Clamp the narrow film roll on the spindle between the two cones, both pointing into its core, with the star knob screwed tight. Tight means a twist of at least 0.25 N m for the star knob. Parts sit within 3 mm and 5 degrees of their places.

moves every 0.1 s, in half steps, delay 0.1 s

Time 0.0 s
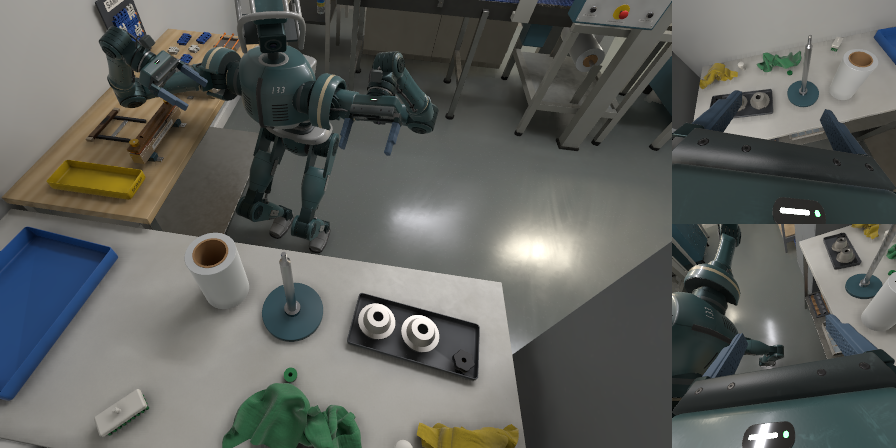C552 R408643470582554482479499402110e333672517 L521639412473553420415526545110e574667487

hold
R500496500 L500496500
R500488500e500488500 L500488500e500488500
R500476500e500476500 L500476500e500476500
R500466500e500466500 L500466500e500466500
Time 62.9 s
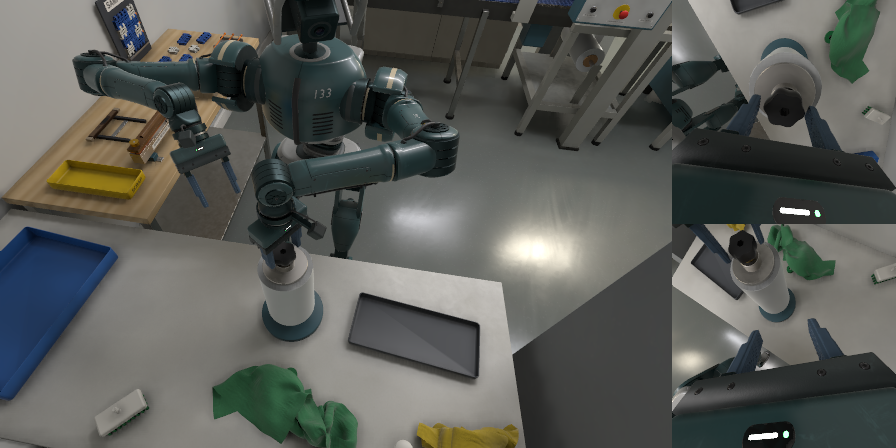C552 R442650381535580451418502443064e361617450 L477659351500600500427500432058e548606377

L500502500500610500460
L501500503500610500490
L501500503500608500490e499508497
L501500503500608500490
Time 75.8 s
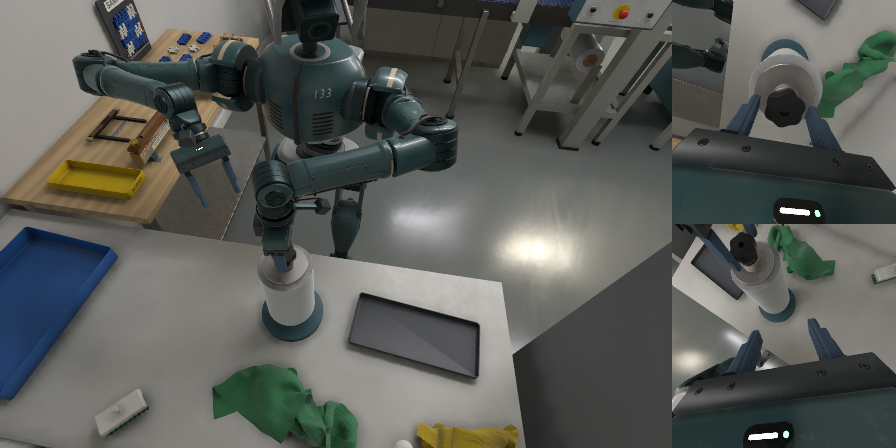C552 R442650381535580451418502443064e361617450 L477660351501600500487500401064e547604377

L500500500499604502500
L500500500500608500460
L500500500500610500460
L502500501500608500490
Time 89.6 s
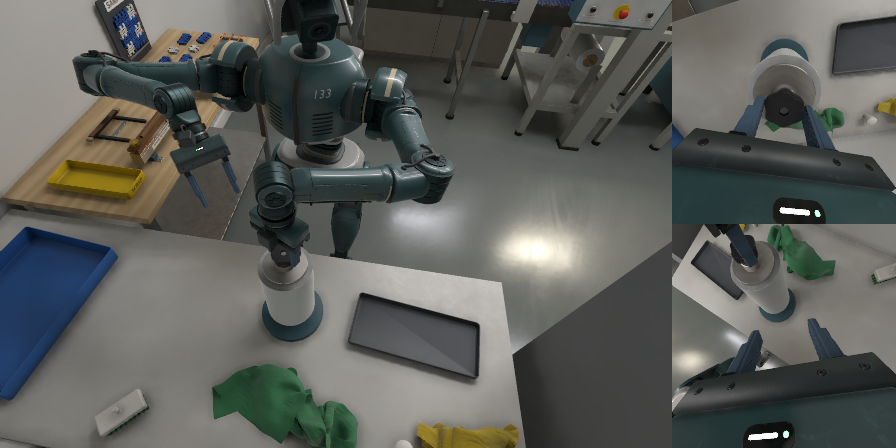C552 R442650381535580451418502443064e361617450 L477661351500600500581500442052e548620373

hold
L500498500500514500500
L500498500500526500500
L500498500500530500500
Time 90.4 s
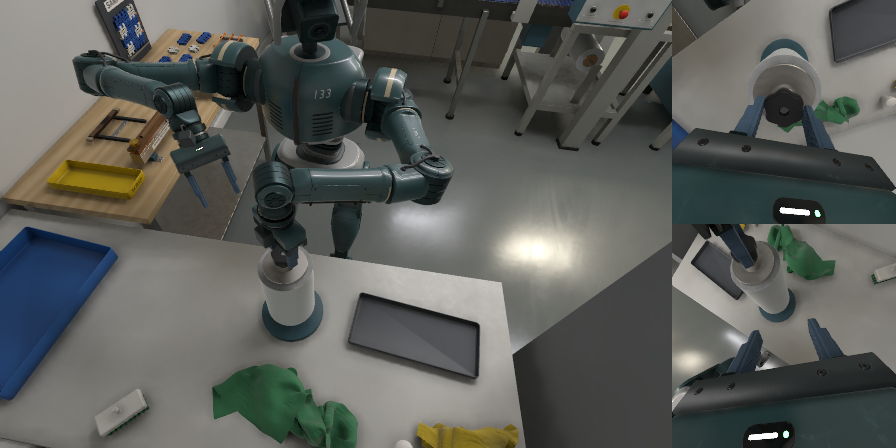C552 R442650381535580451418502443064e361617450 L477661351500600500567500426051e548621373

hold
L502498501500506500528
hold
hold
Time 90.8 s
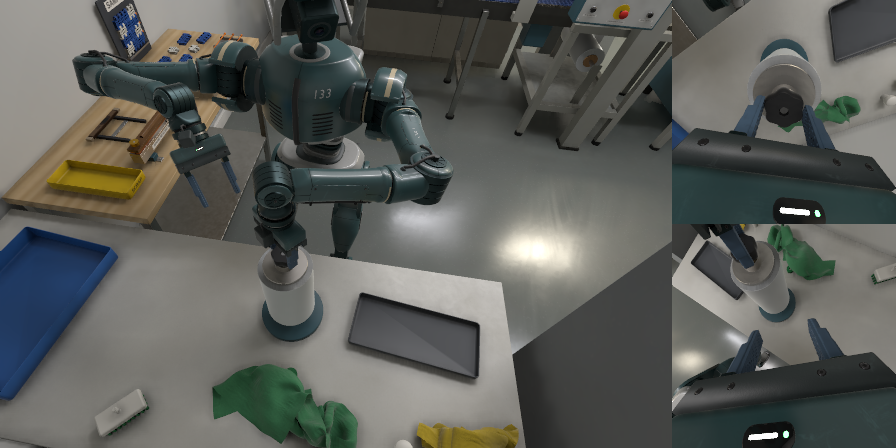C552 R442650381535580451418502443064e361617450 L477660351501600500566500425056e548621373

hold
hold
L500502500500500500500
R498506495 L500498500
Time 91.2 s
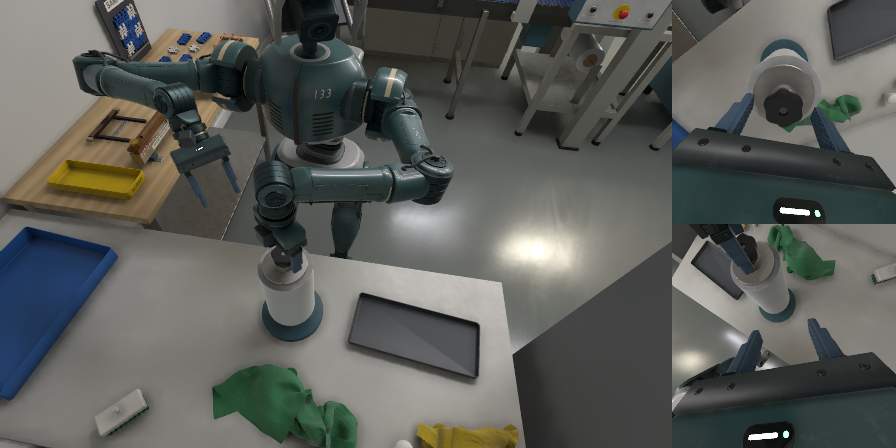C552 R442650381535580451418502443064e361617450 L477660351500600500565500424079e548621373

R494518483 L500490500
R488536464498500499500 L500476500
R482554445496498498500 L501466503499500502500
R478568433496496498500e503530481 L506460510495500504500
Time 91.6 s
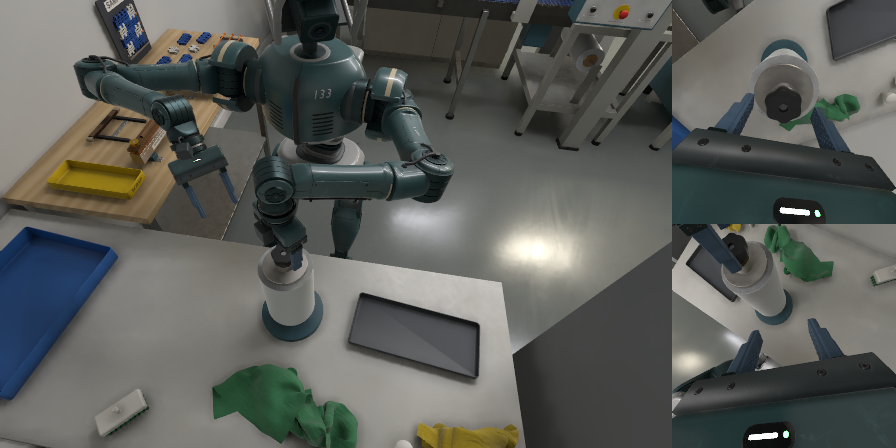C552 R440655376536579451418502443064e361619449 L477657351500600500565500424079e547620373

R475574429496498498500 L513462521490500506500
R478576428495498497500 L523470533484500507500
R479578429494498499500 L529480543480500512500
R483580431496498500500 L532488550478500515500
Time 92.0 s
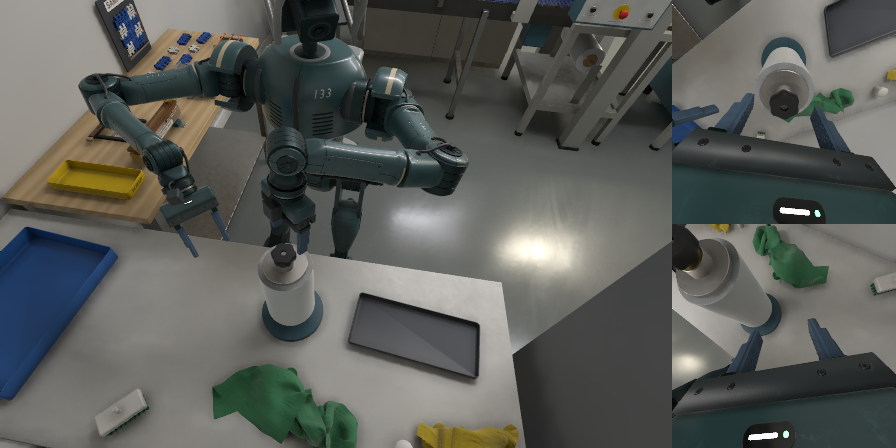C552 R435672360539577450419502441064e362627444 L481649357495599490565496424079e553616375

R489582432 L536490552478500515500
R495584434496500498500e527536460 L535488553478500515500
R499586436 L535488553478500515500e562492528
R500586438497498501500 L533490552479500513500
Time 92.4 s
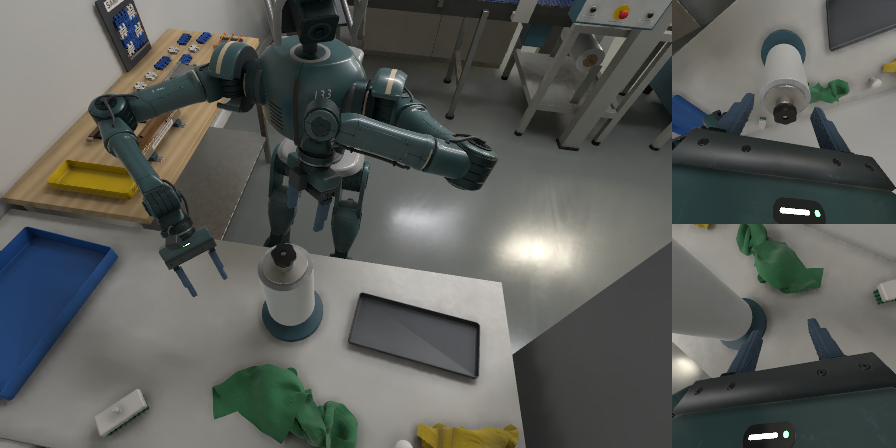C552 R433691345540576448420501440064e367636436 L488647368483595473566491425079e568617379

R501586436496498500500 L530490549479500513500
R501588436 L526494540483500511500
R501582439498500499500 L520494527489500508500
R500568450498500499500 L510496515494500503500
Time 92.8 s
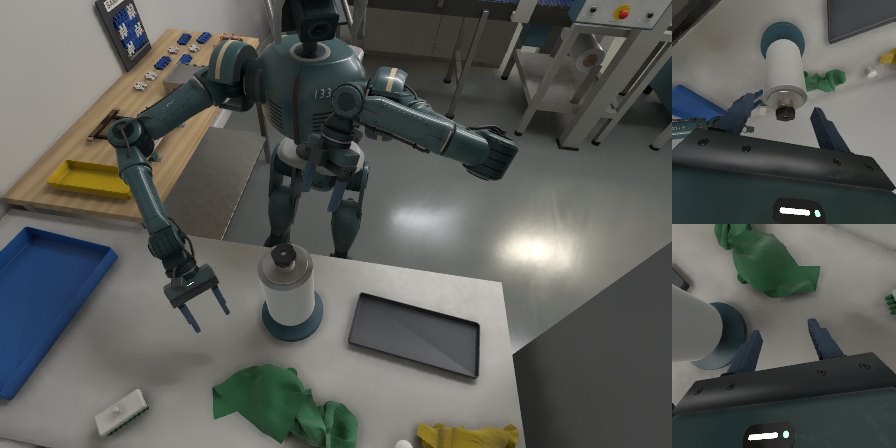C552 R433710332540575448421501439064e376647426 L495645378474588459567486427079e580615384

R500548463498500499500 L503498506
R501526478
R502510492
hold
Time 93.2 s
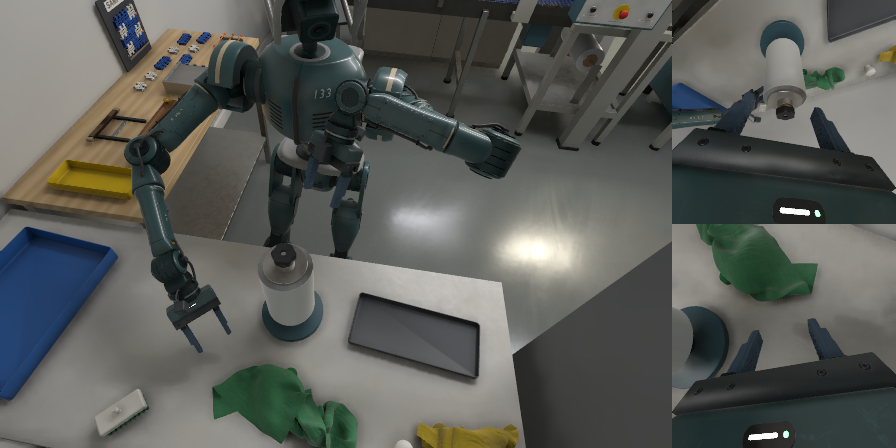C552 R434719325541575448421501439064e385655421 L495644379473587458567485427079e581615386

hold
hold
R498498499
R493500501 B500500502
R489500503500502500500 B500500505
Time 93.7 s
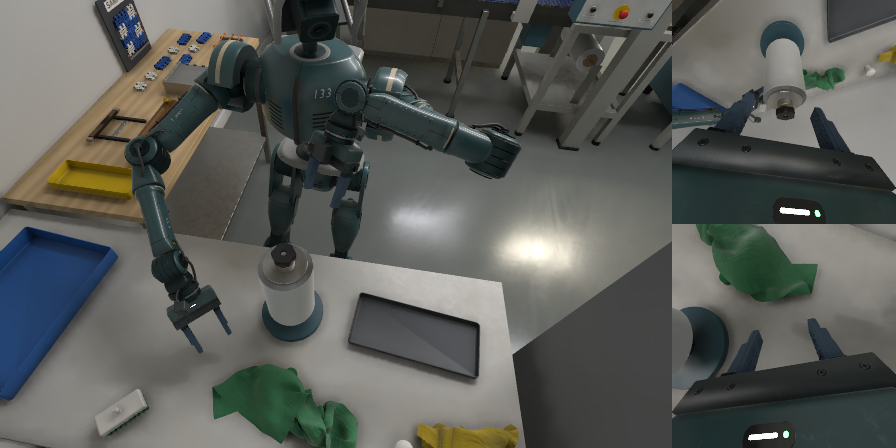C552 R433719325541574447421500439064e385655421 L496644379473587458567485427079e581615386

R484500507500504500500 B500500507
R480498507 B500500509
R475500509500504500500 B500500512
R471502511500506500500 B500500514
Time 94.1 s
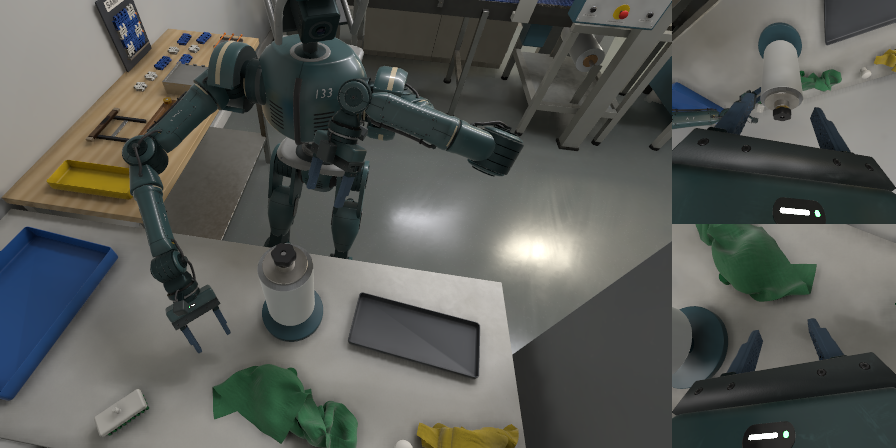C552 R433719325541574447421500439064e384655421 L498644380474587457569485429079e583615387

R467500514500506500500 B500500515
R462500516500508500500 B500500517
R459500516500508500500 B500500519
R457500515500508500500 B500500520
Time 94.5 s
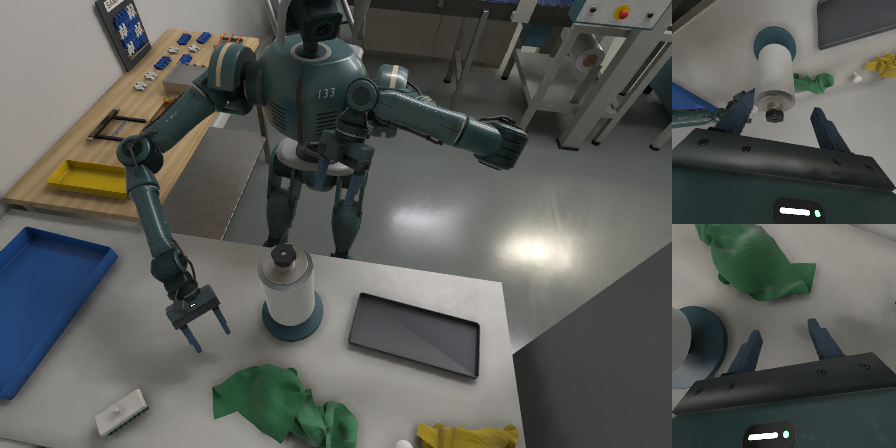C552 R433719326541574447421500439064e381654420 L503644380477587456572485432079e587615392

R455500516500508500500 B500500521
R453500520500510500500 B500500522
R452500521500510500500 B500500523
R451500519500508500500 B500500523
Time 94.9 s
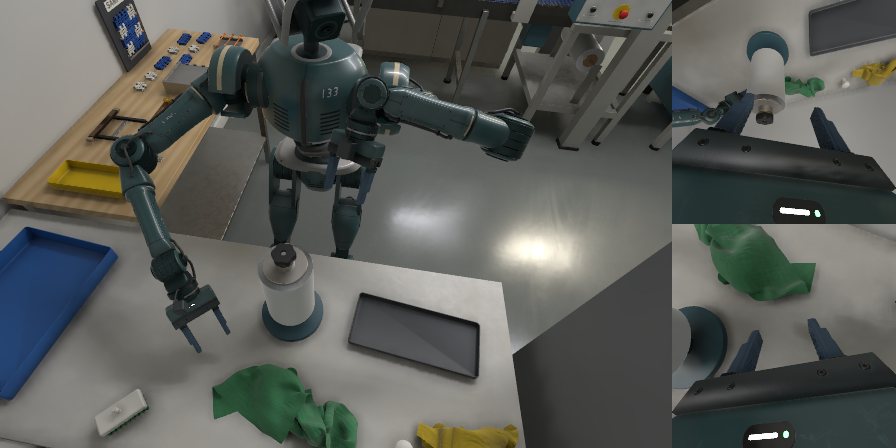C552 R433719326541574447420500439064e378652418 L510644381480587454577485438079e594615400

R451500519500508500500 B500500523
R453500520500510500500 B500500523
R453502520500510500500 B500500523
R453500520500510500500 B500500522
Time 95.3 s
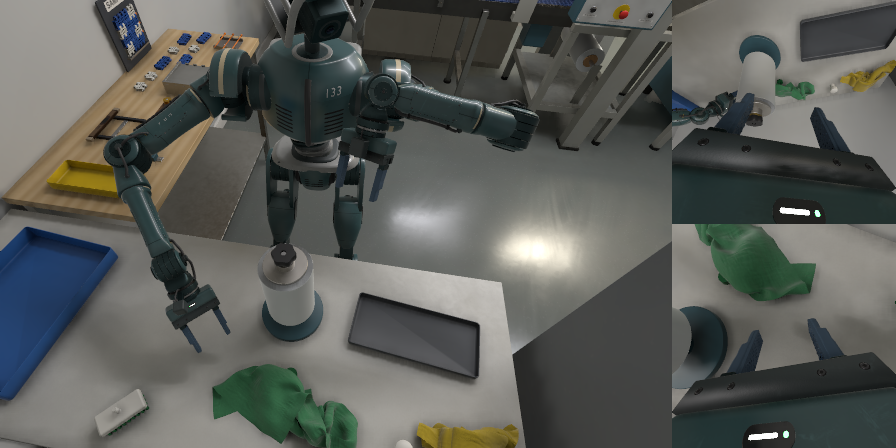C552 R433719326541574447420500439064e376651416 L516644383483587453581485443079e598615406

R454500518500508500500 B500500521
R456500517500508500500 B500500520
R460500515501508498500 B500500519
R465502515500506500500 B500500517
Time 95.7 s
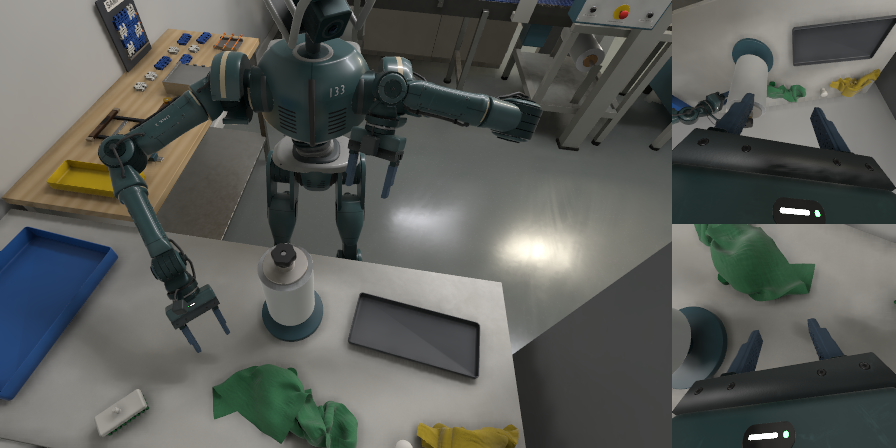C552 R432719326541574447420500440064e374650415 L522644385486587452584485448079e602615413

R468500512500506500500 B500500515
R471500511500506500500e485488515 B500500513
R476500510500504500500 B500500512
R480500507500504500500 B500500510
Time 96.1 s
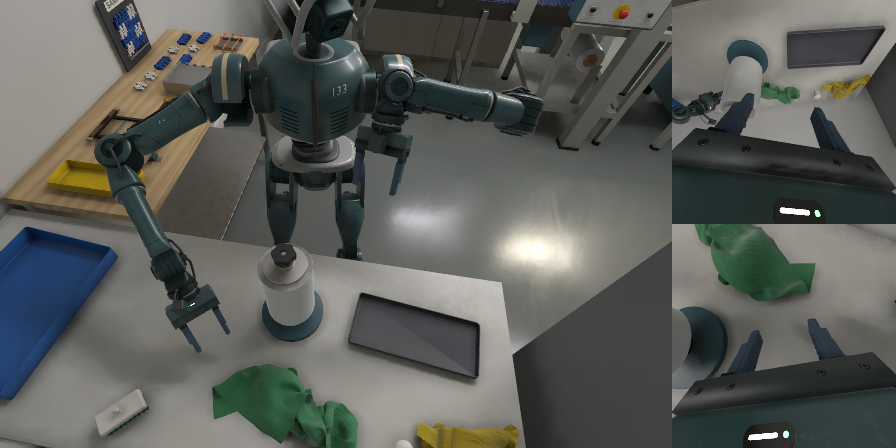C552 R432719326541574447420500440064e373648414 L526644386488587452587485452079e605615419

R485500506 B500500507
R489500503500502500500 B500500504
B500500502
hold
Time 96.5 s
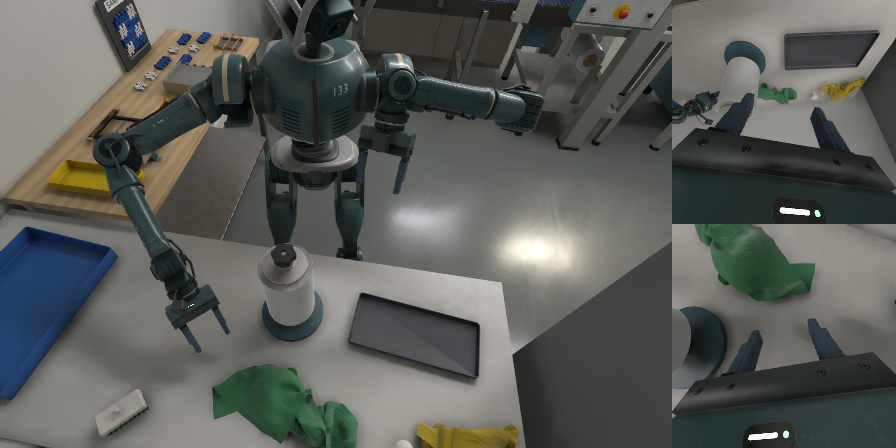C552 R432719326541574447420500440064e373647413 L528644387489587451587485454079e606615422

R500500500
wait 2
R504508493
R507518483
R513530473
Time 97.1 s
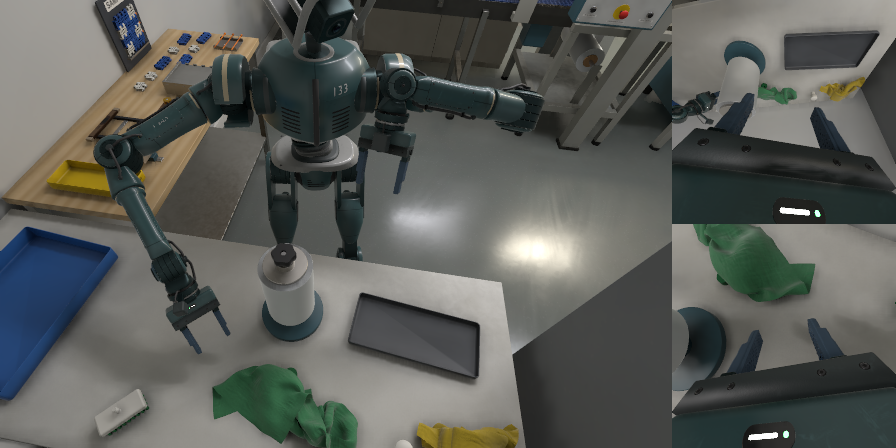C552 R433720325541574447420500439064e373648412 L528644387489587451588485454079e607615422

R518540464500498500500
R521542461
R519538465
R521526466
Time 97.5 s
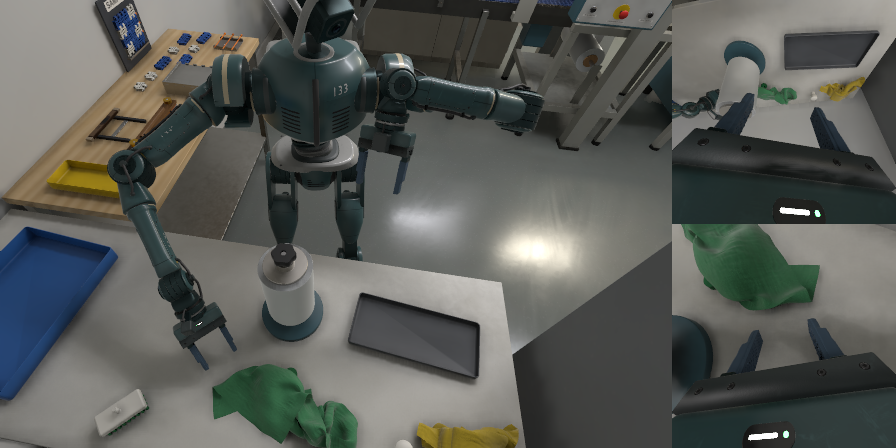C552 R437729317541574447421501439064e381653406 L528644387489587451588485454079e607615422

R522518469
R525508468
R525502466
R526500464
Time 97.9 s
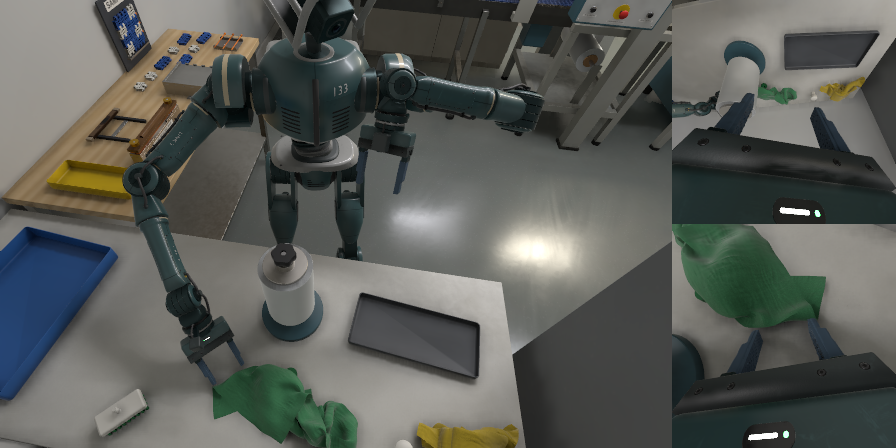C552 R442732310541574447421501439064e390658401 L528644387489587451588485454079e607615422

R526500464
R526500464
R526498464
R526498464
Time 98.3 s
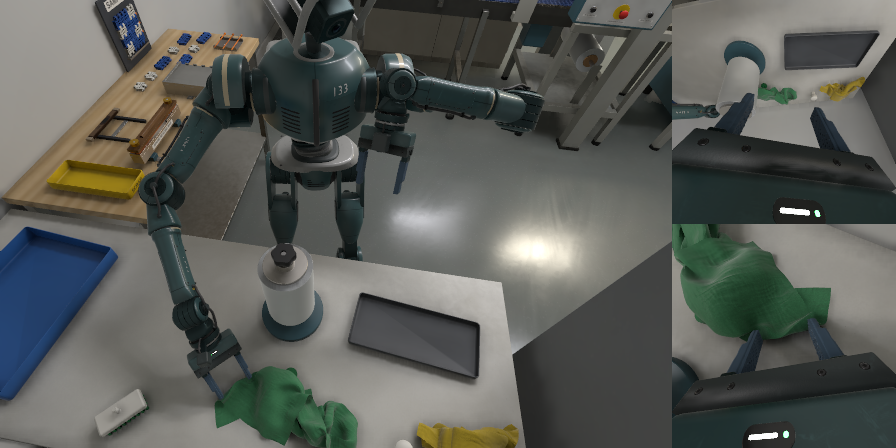C552 R448732302541574447421501439064e399661396 L528644387489587451588485454079e607615422

R526498464
R524500470
R518496476
R509484487
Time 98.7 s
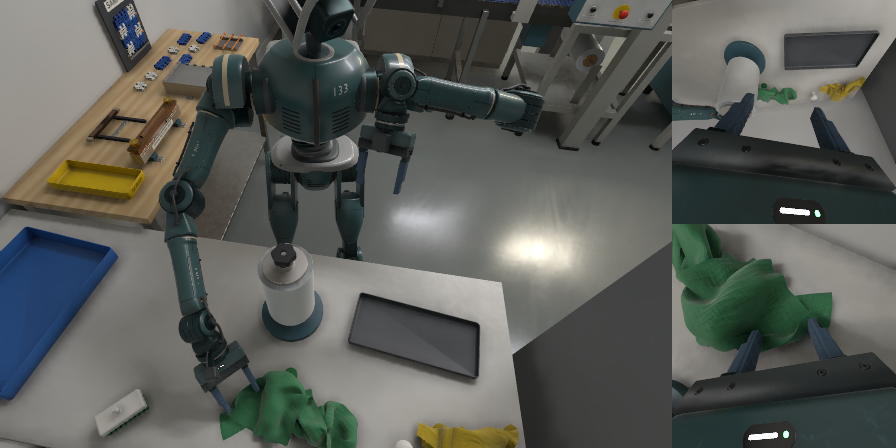C552 R454732294541574447421501439064e414663391 L528644387489587451588485454079e607615422

R499470502
R487454516
R480440528498500499500
R476430539
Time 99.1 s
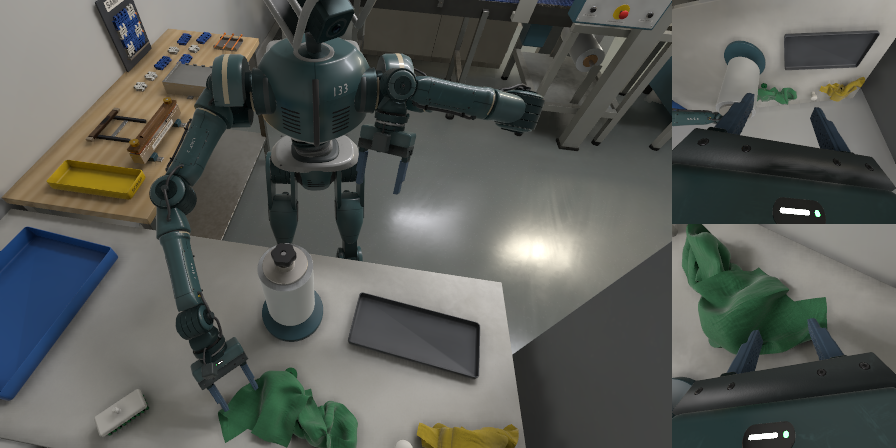C552 R452724296541574447421500439064e408659392 L528644387489587451588485454079e607615422

R474426552496500498500
R471420557497500496500
R469418561497498496500
R469416561497498496500e425448553
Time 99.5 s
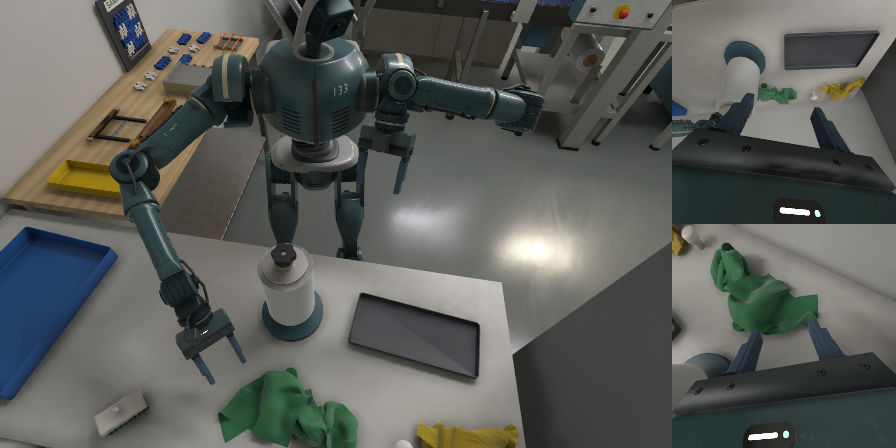C552 R446707307542572445421500439064e388647398 L528644387489587451587485454079e607615422

R469418561497500496500
R468420558497500496500
R471424553497500496500
R478442540496498498500
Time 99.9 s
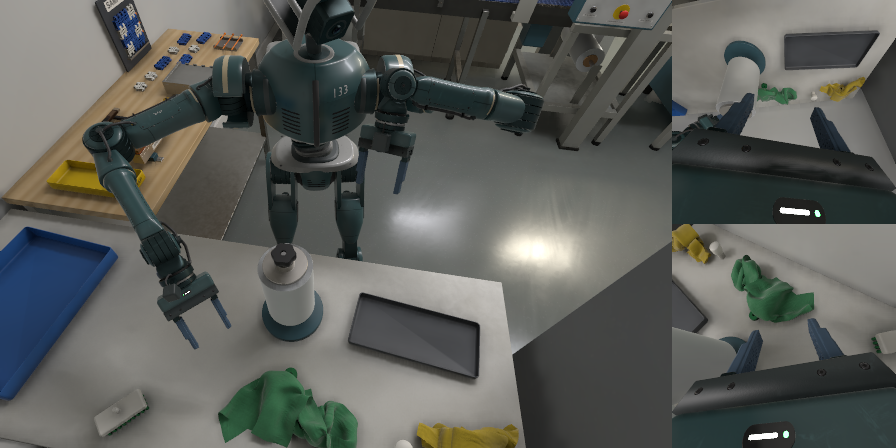C552 R439689320544569443421500439064e373637411 L528644387489587451588485454079e606616422

R486462526498498499500
R494482511
R499494502
hold
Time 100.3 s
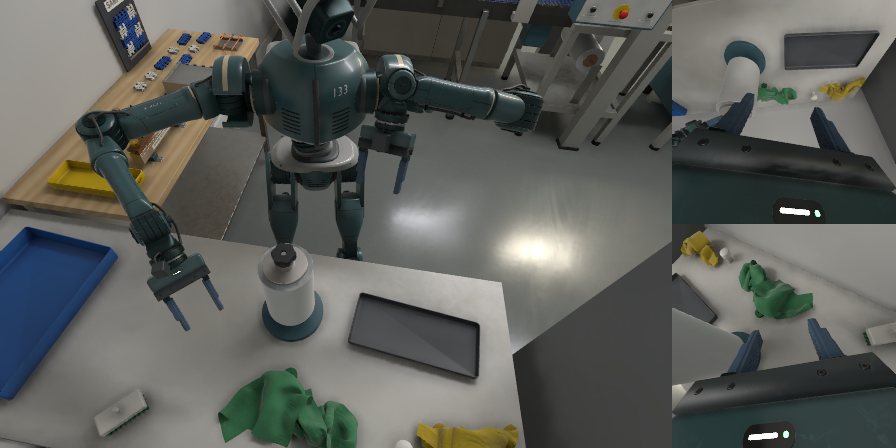C552 R437682325545568442421500439064e368635418 L528644387489587451588485454079e606616422

hold
hold
hold
hold
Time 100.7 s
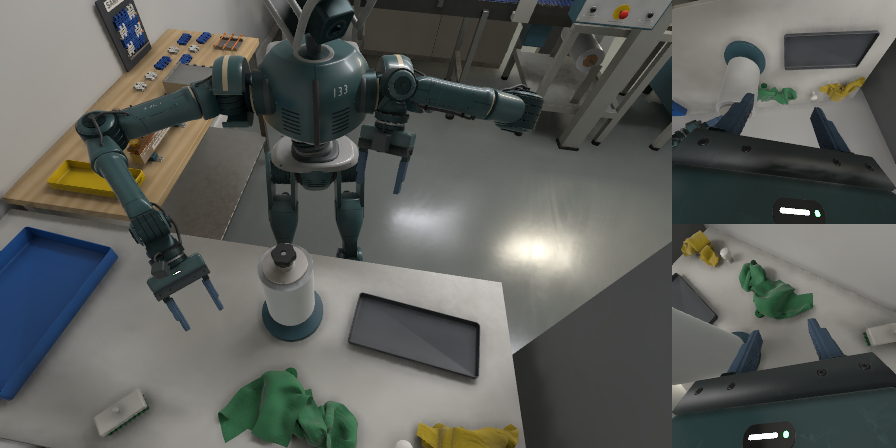C552 R437682325545568442421500439064e368635417 L528644387489587451588485454079e606616422

hold
hold
hold
hold
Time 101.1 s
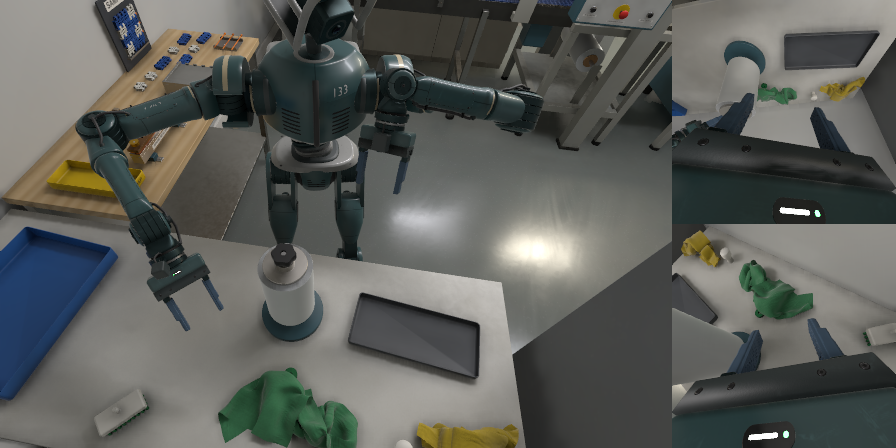C552 R437682325545568442421500439064e368635417 L528644387489587451588485454079e606616422

done
